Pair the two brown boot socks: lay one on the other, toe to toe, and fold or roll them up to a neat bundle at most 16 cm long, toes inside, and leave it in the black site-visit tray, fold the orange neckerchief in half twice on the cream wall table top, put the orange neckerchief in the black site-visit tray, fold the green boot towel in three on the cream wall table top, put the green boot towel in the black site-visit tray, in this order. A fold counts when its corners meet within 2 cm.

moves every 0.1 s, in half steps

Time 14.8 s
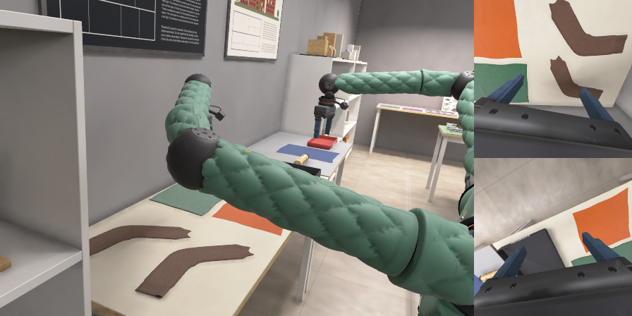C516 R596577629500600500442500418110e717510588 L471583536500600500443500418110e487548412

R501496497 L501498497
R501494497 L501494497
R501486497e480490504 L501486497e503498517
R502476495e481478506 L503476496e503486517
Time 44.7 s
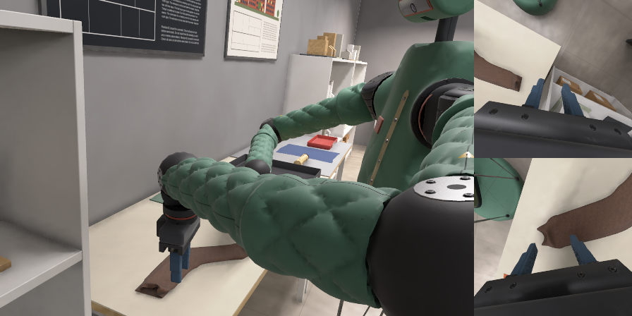C516 R517641511492600498404492473065e546577635 L479611412502600506481506402035e542529303

hold
hold
R503524501500496500500
R503550501500494500500e504514495
R503554501e504516495
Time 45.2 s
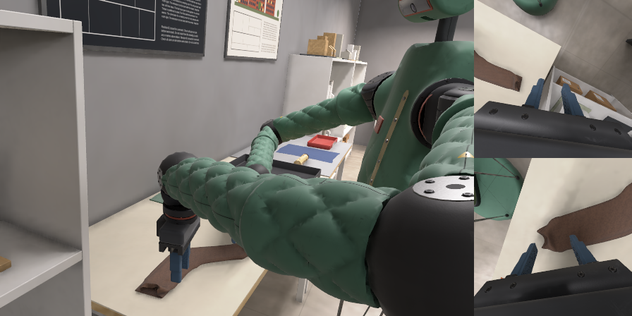C516 R517647511492600498405492471065e547579635 L479611412502600506481506402035e541529303

R501540502498498501500
R503528501
R504516503
hold
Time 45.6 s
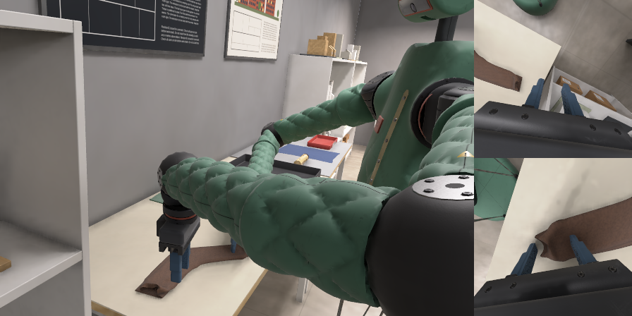C516 R517654511492600497405492470065e549581634 L479611412502600506481506402035e541529303

R501500502
hold
hold
R498500501500500500495
R496500500
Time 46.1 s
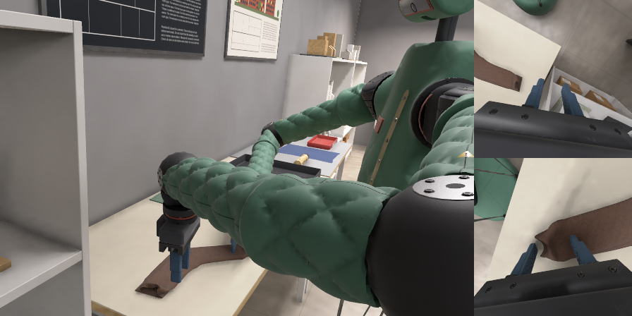C516 R517654511493600498405493470065e548581634 L479611412502600506481506402035e541529303

R493500499
R492500498
R492500498499500503495
R492500498
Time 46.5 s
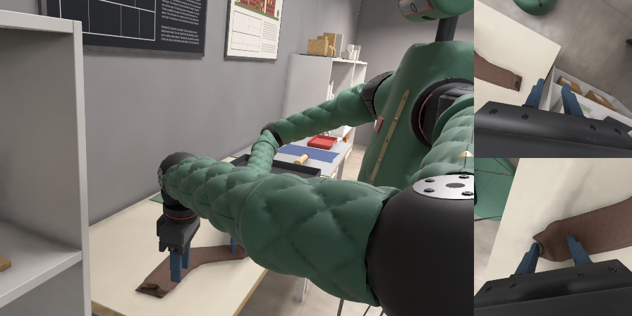C516 R516654511493600498405493470056e548581634 L479611413502600506481506402035e541529303

R493500499498500501495
R493500499
R493500499501500502495
R493500499
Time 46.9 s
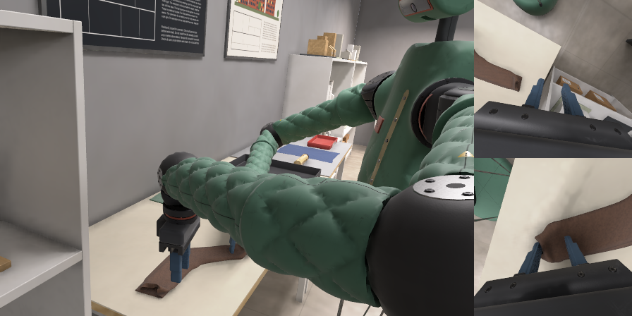C516 R514654510493600498405492470047e547581633 L479611412502600506481506402035e541529303

R495500498498500501495
R496500497498500501500
R497500499500500500495
R496500500
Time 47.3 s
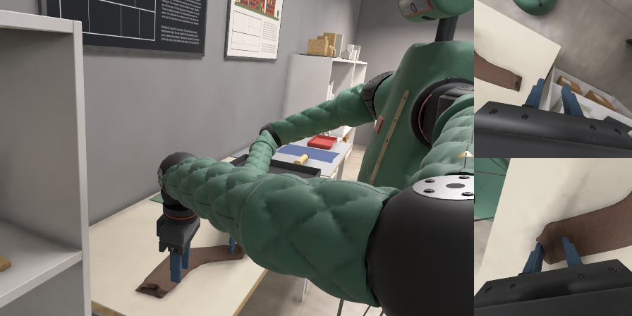C516 R512654510493600498405492470037e546582632 L479611412502600506481506402035e541529303

R496498500500500500495
R495500498
R495500498500500500495
R496500500
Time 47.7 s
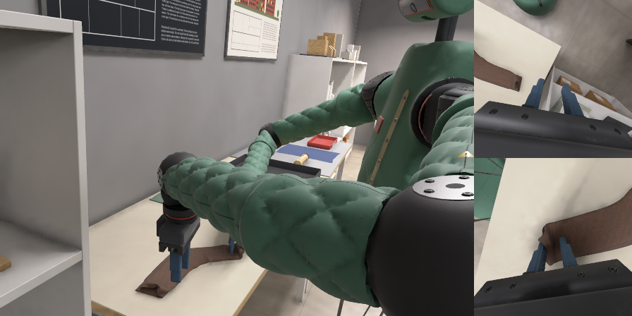C516 R511654509493600498405492470026e545582632 L479611412502600506481506402035e541529303

R498500501500500500495
R498500501
R500500500500500500495
hold
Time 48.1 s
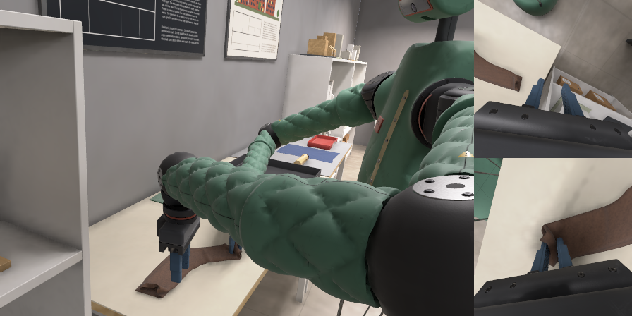C516 R510654509492600498405492470017e545582631 L479611412502600506481506402035e541529303

R503498501500500500495
R503496501e492494498
R504496503500500500497
hold
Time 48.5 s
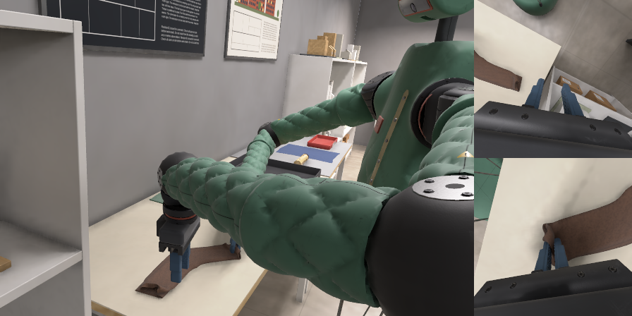C516 R510653509492600498405492470008e544581631 L479611412502600506481506402035e541529303

R503498501500500500497
hold
R501496502
R495484498499496498500
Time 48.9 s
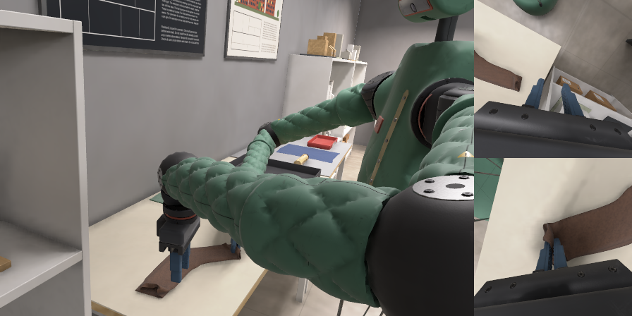C516 R510653509492600498405492470005e544581631 L479611412502600506481506402035e541529303

R484468495501494497500
R475450491503490496500
R466438489503486494500
R459432488505484493500e450462475
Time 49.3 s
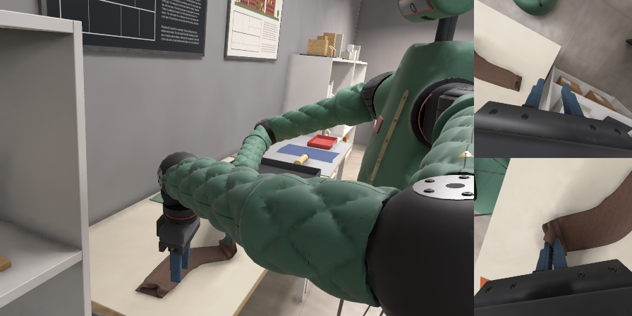C516 R504644507496600498407495463005e539576629 L479611412502600506481506402035e541529303

R455436486507482492500e446462468
R446440482508476493500e442462461
R439446481508470493500e441462455
R435456479510468494500
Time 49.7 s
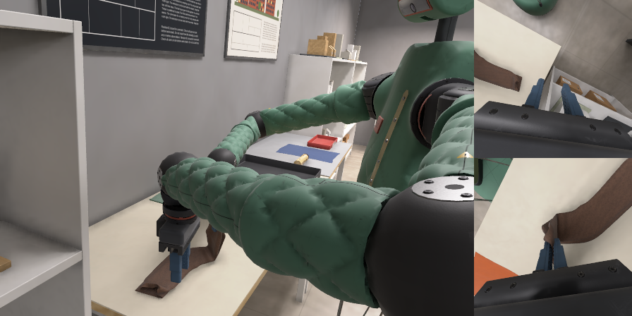C516 R493631504501600504415503447005e527568622 L479611412502600506481506402035e541529303

R431464474512464493500
R434476468514462492500
R440488462514460492500
R451500457515460489500
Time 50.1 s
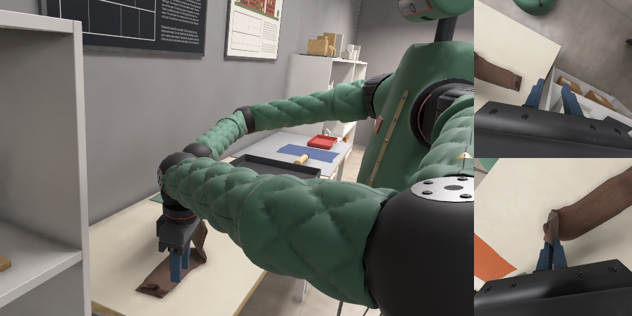C516 R478626497505599514434514426005e514562609 L479611412502600506481506402035e541529303

R458512450515460489500e443486406
R469522449514462488500
R475528447514466488500
R481534453512474489500
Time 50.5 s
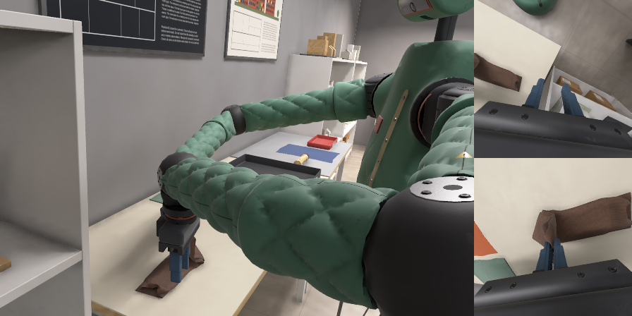C516 R470631485509596527459528413005e503560590 L479611412502600506481506402035e541529303

R483532457511478491500
R487536464510482492500
R490538466509488495500
R492540473507494496500e487516436
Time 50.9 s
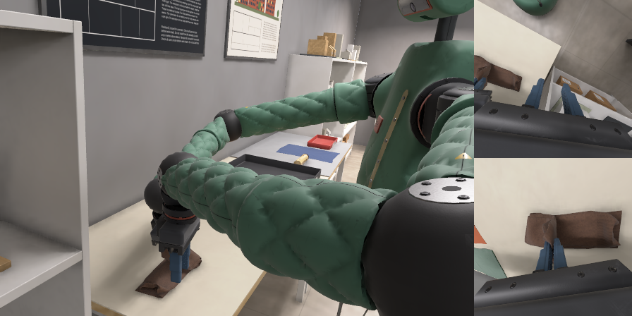C516 R466640476511593536472537411005e499563575 L479611412502600506481506402035e541529303

R494538476506498499500
R495534478506500499500
R498532480506500499500
R499518489
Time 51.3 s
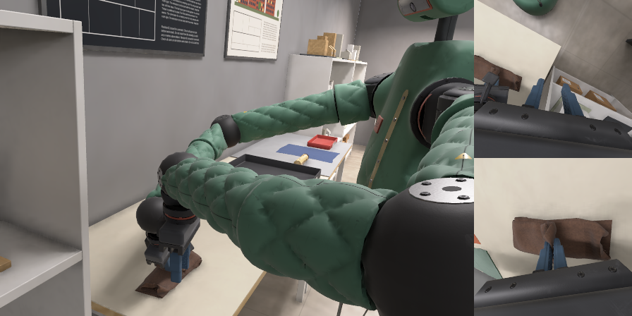C516 R465648471513591540474542413005e498566566 L479611412502600506481506402035e541529303

hold
hold
hold
hold
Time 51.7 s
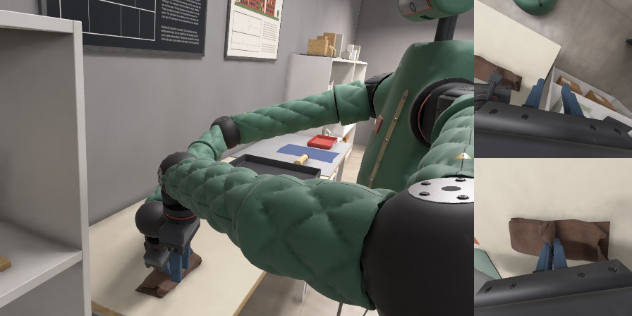C516 R464649471512591540473542413005e498567565 L479611413502600506481506402035e541529303

R503498501500500500540
R503498501500500500540
R503496501500500500540
R501496502500500500540
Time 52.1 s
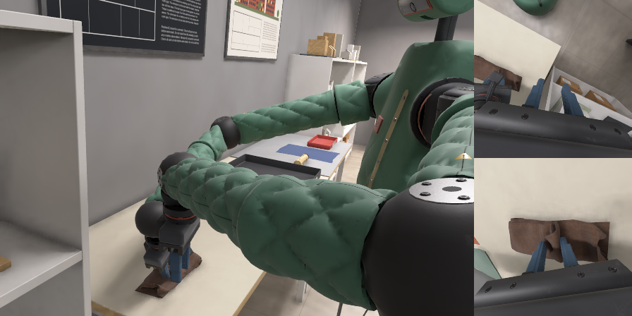C516 R464649471513591541473542413039e498567565 L479611412502600506481506402035e541529303

R501496502500500500526
hold
R501494497
R498482485498500501500
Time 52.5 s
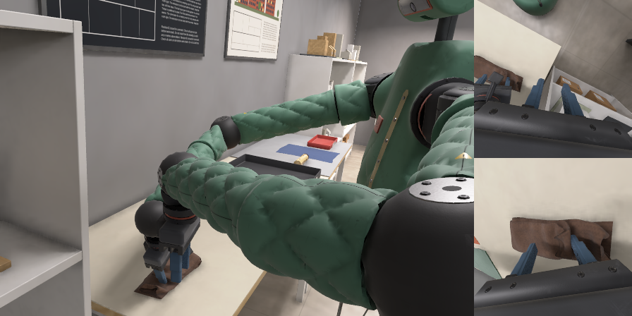C516 R464649470513591541473543413065e497567564 L479611412502600506481506402035e541529303

R497464483489500504500
R501440502471500509500
R509434532457500513500e523486611
R519448563452500513500
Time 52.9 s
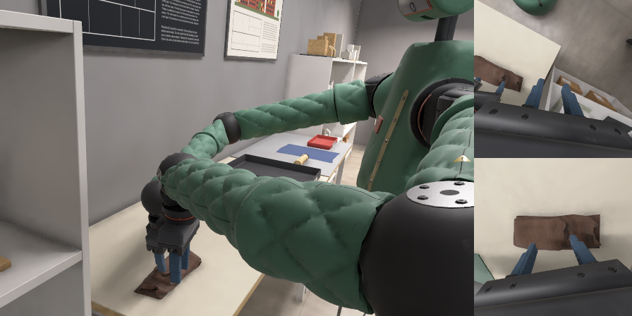C516 R464638471507597523471524407065e500564577 L479611412502600506481506402035e541529304

R526472584454500512500
R528490587458500512500
R526500579466500510500e577518622
R521502562474500507500e563512588
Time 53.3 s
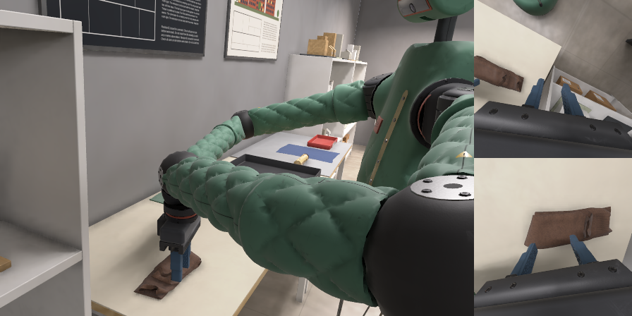C516 R470635488498600493471493405065e516566609 L479611413502600506481506402035e542529303

R513500541482500505500e544506558
R507500521
hold
hold
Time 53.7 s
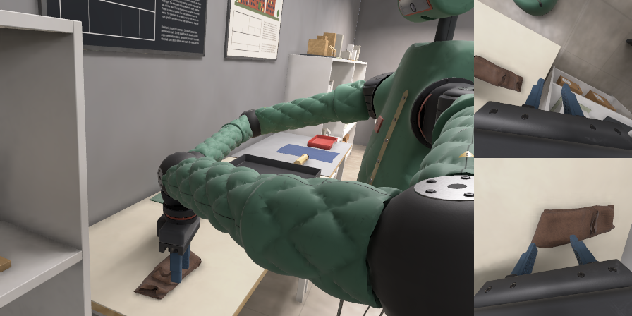C516 R471635493495599485471484405065e522567617 L479611412502600506481506402035e542529303

hold
hold
R512520509500506500500
R518544515500514500500
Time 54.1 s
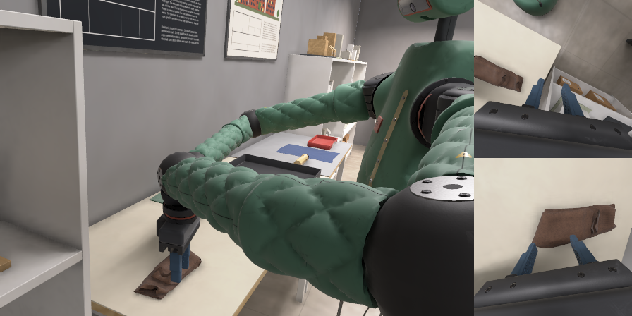C516 R472637494495599486469485406065e523568618 L479611413502600506481506402035e541529303

R518556515497516499500
R516554512498514501500
R511548508500508500500
R506538503e501518490
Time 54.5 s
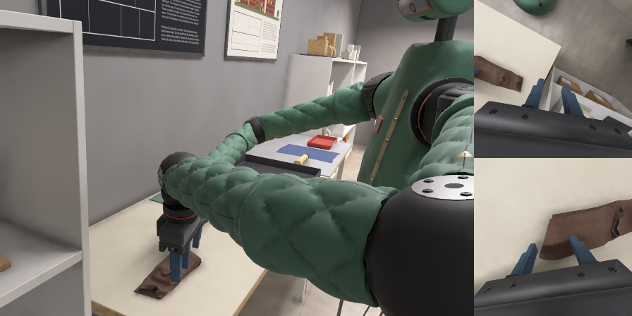C516 R475649496494599485461484409065e528575619 L479611413502600506481506402035e541529303

R501524502e497508490
R501514502
hold
R504502503
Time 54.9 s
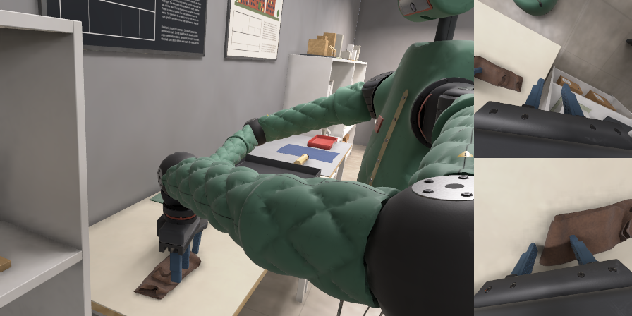C516 R475653496494599486461484409065e528575618 L479611412502600506481506402035e541529303

hold
hold
R502502499500500500495
R501502497
R501502493
